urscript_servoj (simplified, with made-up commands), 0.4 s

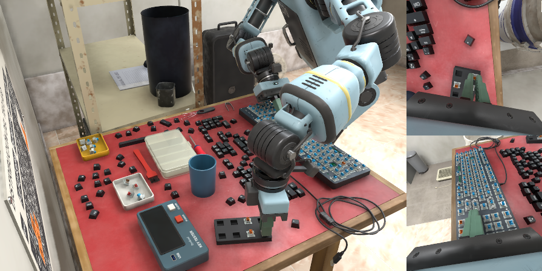R joints 62 -15 -85 89 49 -56 158, 191 312 784, -25 71 -65, 92 38 6, 0. L joints 88 84 -87 58 102 -67 -31, 352 743 780, 0 -1 -100, 2 100 -1, 7. Torso joints 399. Base. Camera 514 1258 1346, -6 -84 -54, -100 9 -2
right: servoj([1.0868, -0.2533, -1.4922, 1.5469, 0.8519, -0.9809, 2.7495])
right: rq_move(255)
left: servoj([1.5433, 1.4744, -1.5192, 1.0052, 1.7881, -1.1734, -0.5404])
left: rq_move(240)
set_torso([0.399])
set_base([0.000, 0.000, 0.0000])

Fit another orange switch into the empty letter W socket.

right: servoj([1.0823, -0.2600, -1.5118, 1.4997, 0.8437, -0.9929, 2.7456])
left: servoj([1.5549, 1.4757, -1.5082, 1.0036, 1.7754, -1.1969, -0.5389])
left: rq_move(255)
